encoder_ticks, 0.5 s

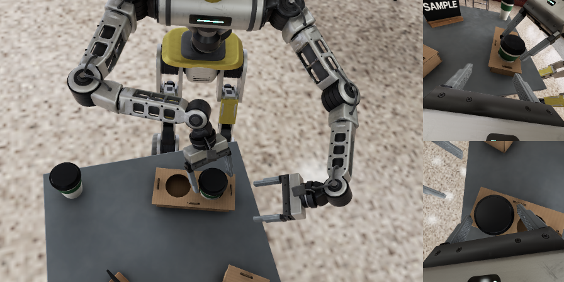R joints 82 21 -87 101 -124 71 55, 503 25 101, 47 26 -84, 48 -88 0, 98. L joints 69 35 -65 53 -53 81 -84, 563 148 108, -6 -85 -53, -100 6 2, 90. Torso joints 407. Base. Camera 946 -73 1085, -50 8 -86, 0 100 9
2983,2283,1053,3193,642,2858,2675,98,2836,2444,1306,2648,1442,2968,1096,90,407,0,0,2048

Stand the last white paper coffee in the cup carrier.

3032,2406,1089,3347,691,2912,2702,98,2835,2443,1306,2647,1442,2967,1095,90,409,0,0,2048
